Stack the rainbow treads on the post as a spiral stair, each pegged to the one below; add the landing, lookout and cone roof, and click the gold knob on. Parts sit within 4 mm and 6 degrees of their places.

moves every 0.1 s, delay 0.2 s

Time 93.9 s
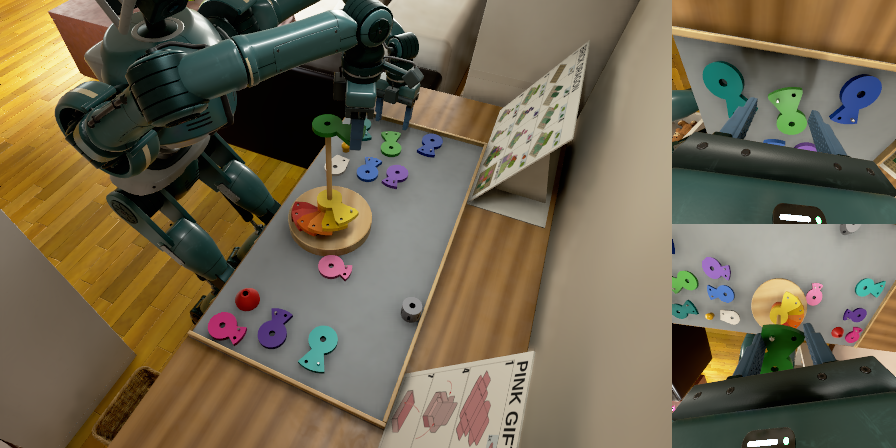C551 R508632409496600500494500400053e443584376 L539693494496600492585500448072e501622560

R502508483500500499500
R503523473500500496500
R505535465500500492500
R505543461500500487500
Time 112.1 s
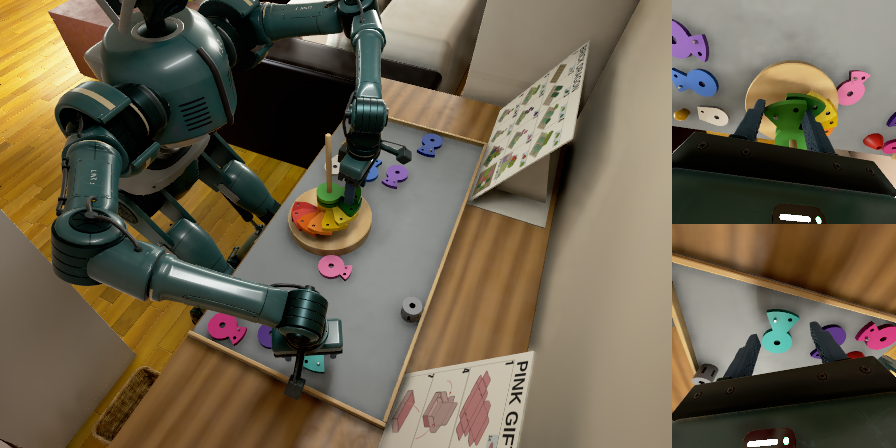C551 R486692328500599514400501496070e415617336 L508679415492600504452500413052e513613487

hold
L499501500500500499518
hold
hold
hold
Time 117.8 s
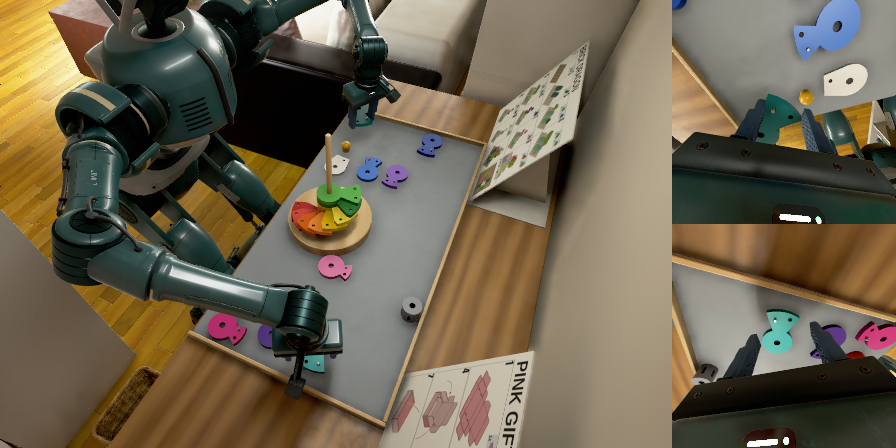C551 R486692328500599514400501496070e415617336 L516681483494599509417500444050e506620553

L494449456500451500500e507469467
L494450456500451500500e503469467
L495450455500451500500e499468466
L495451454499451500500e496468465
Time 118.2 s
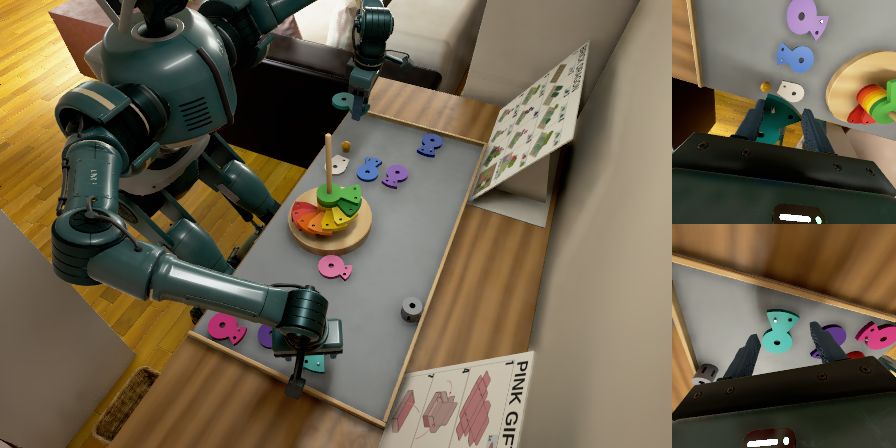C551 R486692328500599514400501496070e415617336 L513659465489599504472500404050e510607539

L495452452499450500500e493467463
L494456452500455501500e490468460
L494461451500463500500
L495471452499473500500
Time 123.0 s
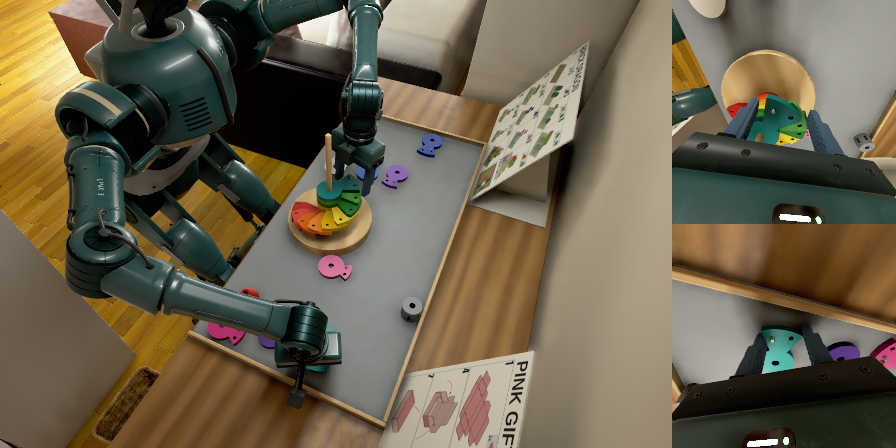C551 R486704328500599514400501496049e416624336 L507677420491599492573501431067e513602497

R500490500 L504492504
R501481504 L510487512500502500500
R502471511500499500500 L518483520500506500500e500493521
R504463521500493500500 L525485527500517500500
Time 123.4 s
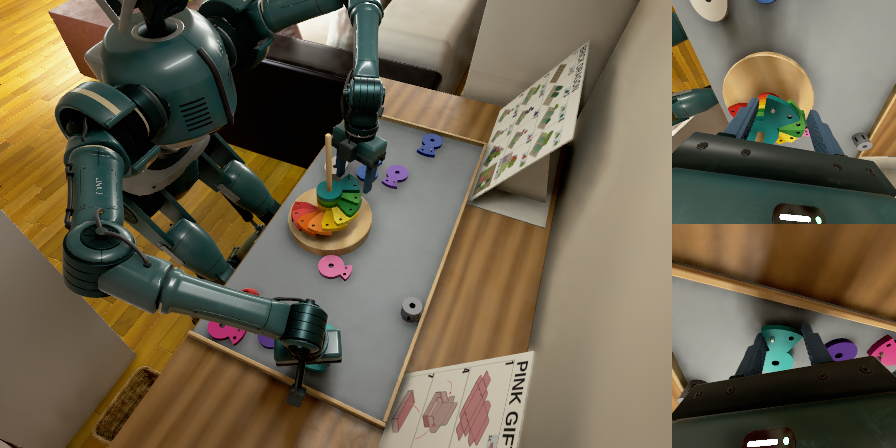C551 R486701328500599514400501496048e415623336 L508675421492599492572501431067e513602498

R505457533501485501500 L528492531500533500500
R506456541501475501500 L527500530500545501500
R507456544500463500500 L523505527500550501500
R507458544500455500500e516479513 L521507524500551500500
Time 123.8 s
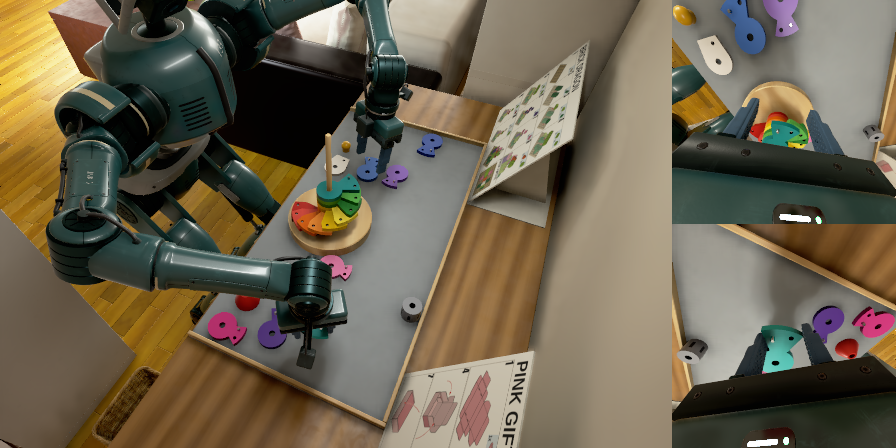C551 R488684340497599514402500480048e414616336 L519670433489599495543500410067e514602508

R506459543500451500500e519479515 L520507523500551500500
R506461543501450501500e520482516 L520507522500550501500
R507462542501450501500e521483518 L520508522501550501500
R508463542500449500500 L521509522501551500500
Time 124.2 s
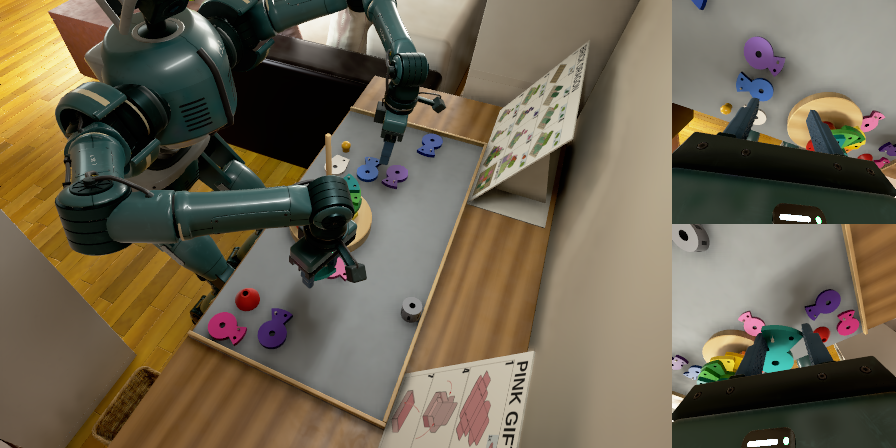C551 R491666359489599509438500422048e421607341 L529672444488599504468500405067e516609513

R508463542500449500500 L521509522501551500500
R508463543500450500500 L521509521500551500500e500504510
R508464544501450500500 L521509521501551500500
R509465545501449500500e519483528 L521509521501551500500
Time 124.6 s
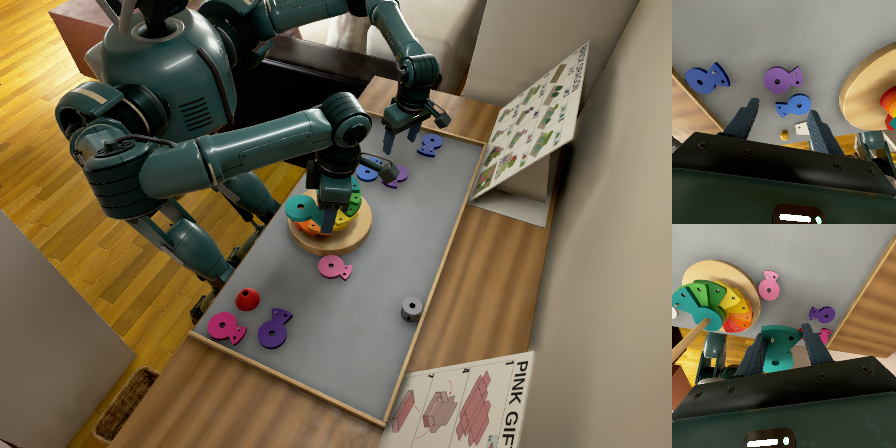C551 R494649378486599498510499401048e430600350 L538676453494599513411500454067e517613515

R510466546500449500500e516476534 L521510520501551500500
R510469550500453500500e515475538 L523510521501550500500
R511472554500460500500e514477542 L524511523501550500500
R511480554500470500500e515485542 L526514525501545500500
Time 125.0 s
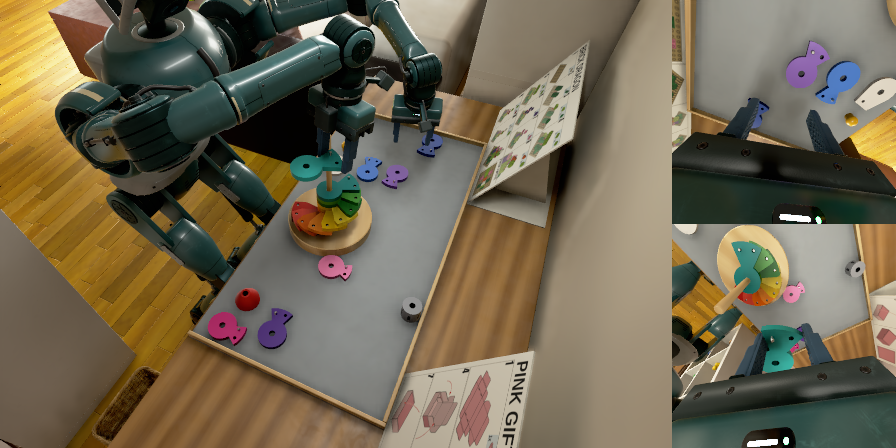C551 R498634398491599488576500436048e439592363 L548681462505599514404501529067e517615521

R510491551500481500500e516494538 L528517527501534499500
R508502540501491500500 L525517524500521499500
R505510525501497500500 L516516516500510500500
R502513511 L508513508
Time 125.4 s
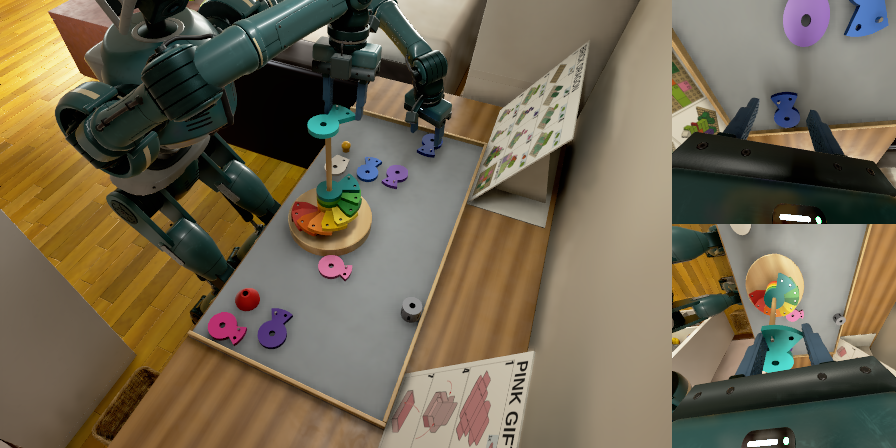C551 R503627421496599485595500470048e446585381 L560687472513599510436501577067e516619530

R501511503 L503509503
R500507501 L501505501
L500502500
hold
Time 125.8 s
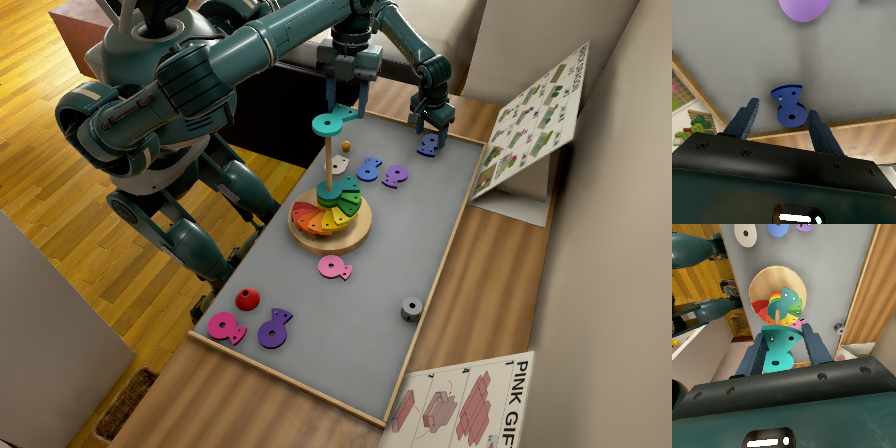C551 R504632426496599486596500471048e449587384 L563692476513599510441500580067e516622532

R500500499
hold
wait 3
R500505500
R500511500
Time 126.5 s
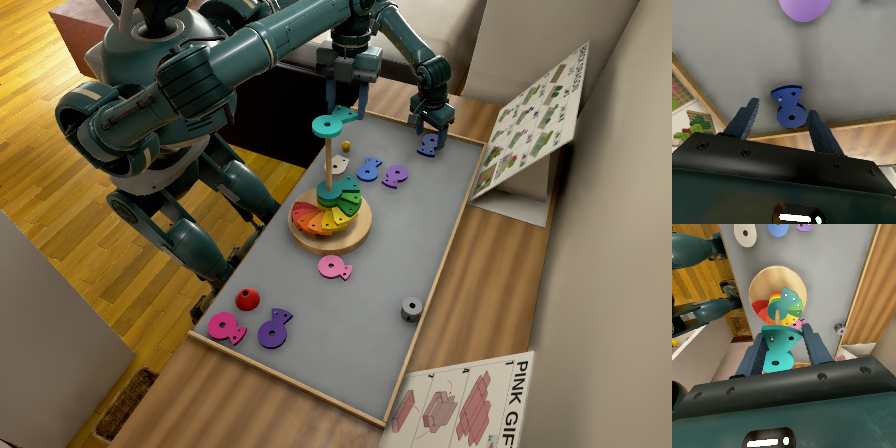C551 R504633425496599486596500471048e449587384 L563692476514599510440500580067e516622532

R500513500
R500511500
R500510500
R500511500
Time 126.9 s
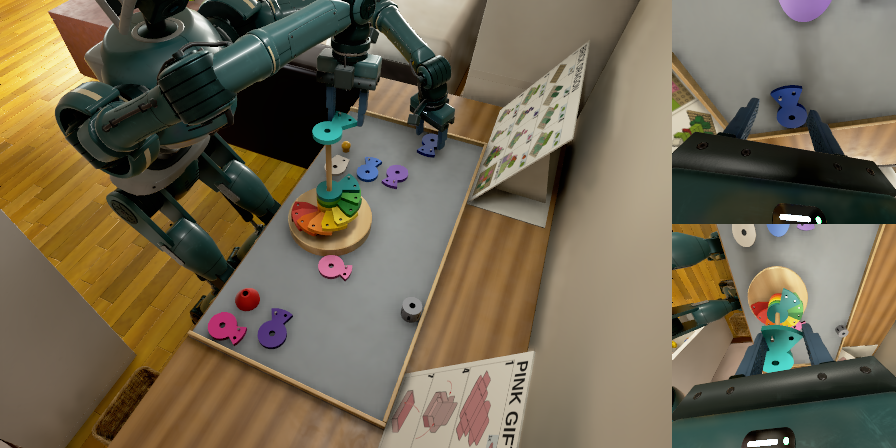C551 R504637425496599486596500471048e450588383 L563692476514599510440500580067e516622532

R500507500
hold
hold
hold
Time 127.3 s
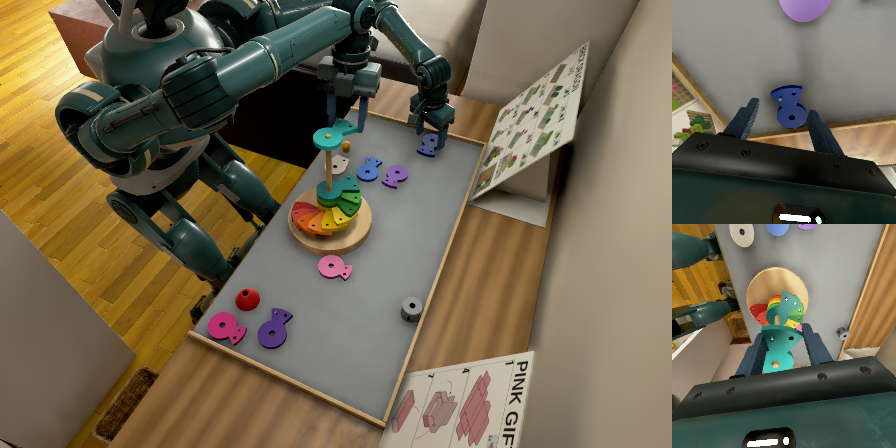C551 R504640425496599486596500471048e451590382 L563692476514599510440500580067e516622532

R500506500 L500505500
R500514500 L500511499
R500527500499501500500 L500519499
R500538499 L500524500
R500546500 L500521500
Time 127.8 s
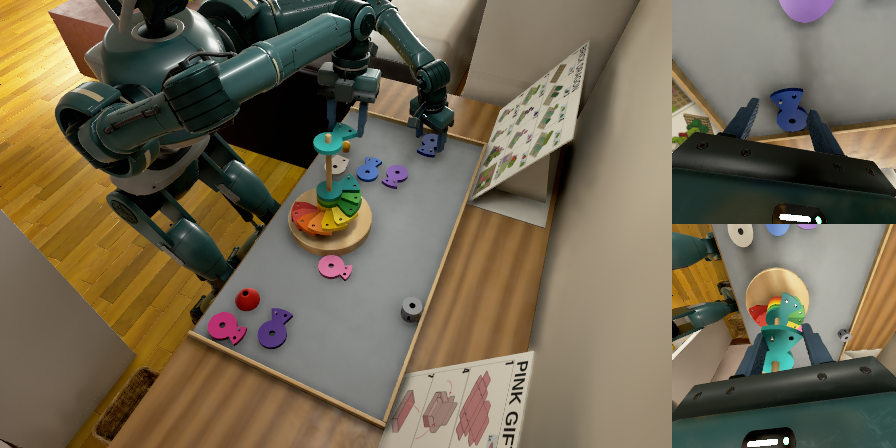C551 R504645425496599486596500471048e451591381 L563696475514599509440501580067e516623532

R500548500e507517495 L500514500
R499542500e506514497 L500506500
R499533500 L500502500
R499522500 L500500500
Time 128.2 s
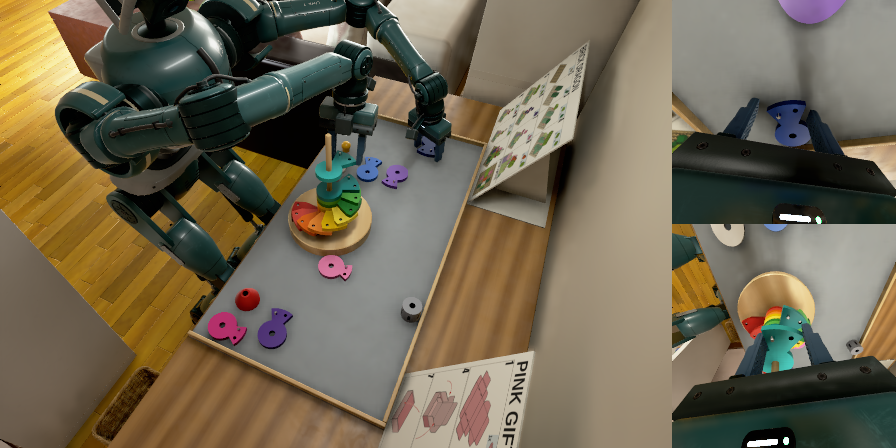C551 R504665425496599485596500470048e454598379 L563704475513599510440500580067e517627530

R500514500
R500510500
R500508500
hold
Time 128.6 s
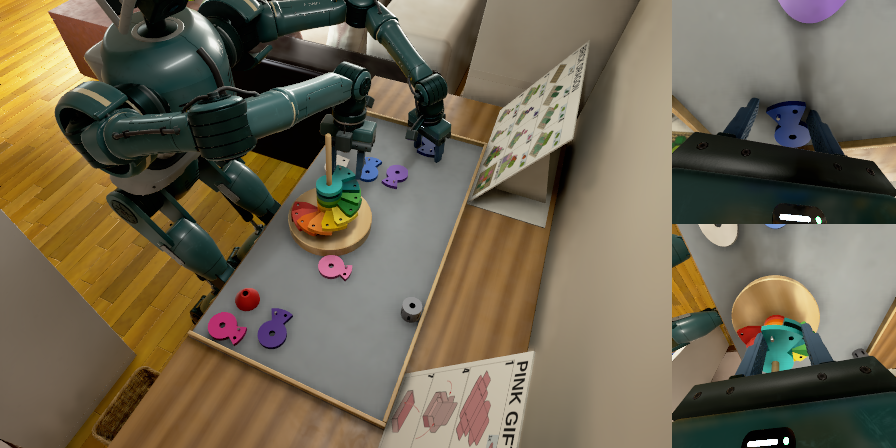C551 R504674425496599485596500471048e456603379 L563704475513599510440500580067e517627530

hold
hold
R499501500501500500517 L500500500500500500460
L500500500500500500460
L500500500500500500460
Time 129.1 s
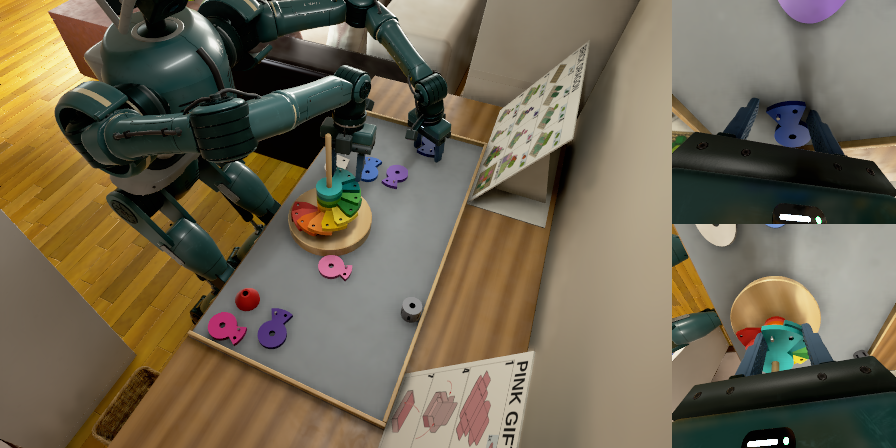C551 R504675425496599485596500471048e457604379 L563704475514599509440500580067e517627530

L500500500500500500460
L500500500500500500460
L500500500500500500490
R501497502 L500500500500500500490
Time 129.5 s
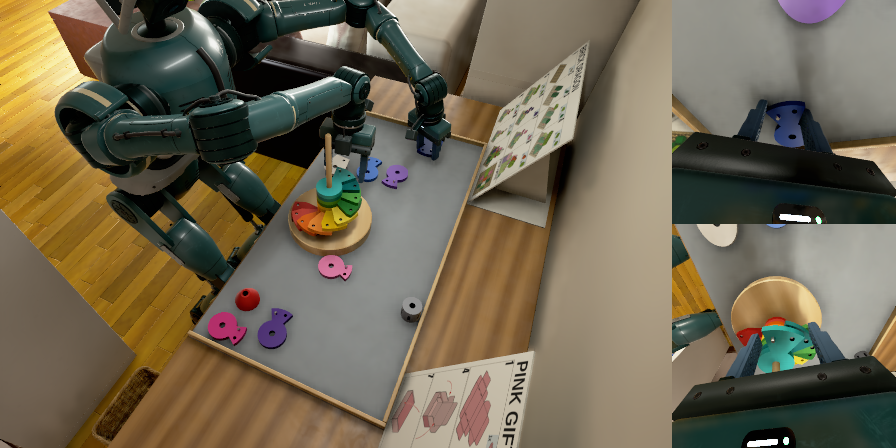C551 R504675425496599486596500471065e456604378 L563704475514599509440501580047e517627530

R502492506 L500500500500500500490
R507487505 L500498500
R515485499 L500495500
R525487486 L500490500
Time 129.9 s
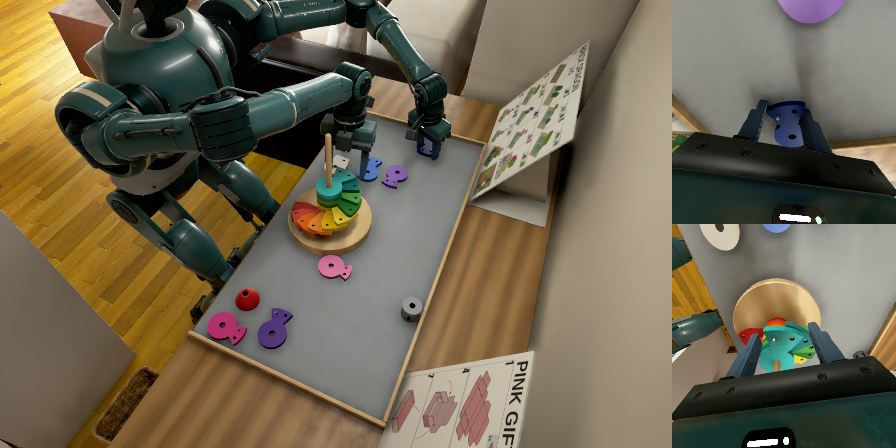C551 R505673427496599486596500471065e457603379 L563704475514599509440500580046e517627530

R535492471499498500500 L500484499
R541497459499496500500 L497477497500499500500
R542499452499494500500 L493472495500497500500
R533502449499493500500 L489467493500492500500
